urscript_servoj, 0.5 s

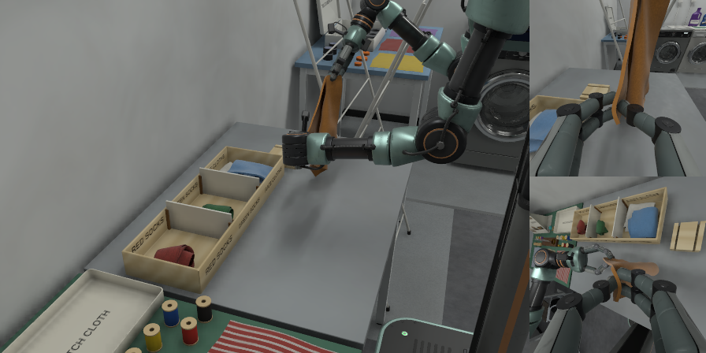R joints 0 -1 127 33 -103 97, 446 -107 332, 31 55 -78, 21 -84 -50, 0, tips 0 -7 144, 12 7 146, -12 7 146. L joints 6 0 74 71 -78 -11, 480 21 190, 16 -93 -35, -99 -14 -7, 0, tips 0 7 143, 12 -8 145, -12 -8 145. Torso joints 940. Base. Camera 139 1247 800, 31 -81 -50, -94 -35 -1
servoj([0.0040, -0.0207, 2.2117, 0.5759, -1.8002, 1.6937]) # right
rq_move(255) # right
set_thumb([0.000, -0.007, 0.144]) # right
set_index([0.012, 0.007, 0.146]) # right
set_middle([-0.012, 0.007, 0.146]) # right
servoj([0.1133, -0.0001, 1.2870, 1.2443, -1.3573, -0.1847]) # left
rq_move(255) # left
set_thumb([0.000, 0.007, 0.143]) # left
set_index([0.012, -0.008, 0.145]) # left
set_middle([-0.012, -0.008, 0.145]) # left
set_torso([0.940])
set_base([0.000, 0.000, 0.0000])

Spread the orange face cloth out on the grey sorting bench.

servoj([-0.0604, -0.0092, 2.2363, 0.5940, -1.7650, 1.4105]) # right
set_thumb([0.000, -0.002, 0.142]) # right
set_index([0.012, 0.003, 0.145]) # right
set_middle([-0.012, 0.003, 0.144]) # right
servoj([-0.0044, 0.0425, 1.5262, 1.1637, -1.3758, -0.0895]) # left
set_thumb([0.000, -0.002, 0.139]) # left
set_index([0.012, 0.000, 0.142]) # left
set_middle([-0.012, 0.000, 0.142]) # left
set_base([0.000, 0.000, -0.0001])
